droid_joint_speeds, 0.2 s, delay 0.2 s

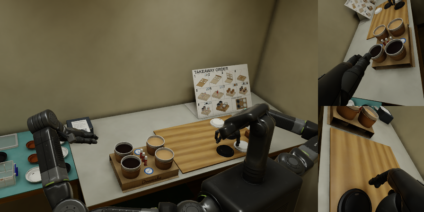R joints 110 88 -100 117 102 -57 -18, 411 -339 72, 0 0 -100, 72 69 0, 85, tips 15 -4 124, 24 96 127, 6 98 126, -10 40 66, -21 39 60. L joints 98 63 -59 71 111 -98 -48, 501 398 220, 0 0 -100, -43 90 0, 30, tips 56 -104 75, 26 -143 96, 4 -153 102, -18 -145 97, -40 -123 85. Torso joints 223. Base. Camera -311 611 933, 70 -49 -51, -54 -84 7

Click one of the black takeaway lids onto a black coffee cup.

[-0.15, -0.01, -0.08, -0.01, -0.08, 0.20, -0.05, 0.11, 0.000, 0.000, 0.000, 0.000, 0.000, 0.000, 0.000, 0.000, 0.000, 0.000, 0.000, 0.000, 0.000, 0.000, 0.000, 0.00, 0.00, 0.00, 0.00, 0.00, 0.00, 0.00, 0.70, 0.000, 0.000, 0.000, 0.000, 0.000, 0.000, 0.000, 0.000, 0.000, 0.000, 0.000, 0.000, 0.000, 0.000, 0.000, 0.000, 0.000, 0.000, 0.00]
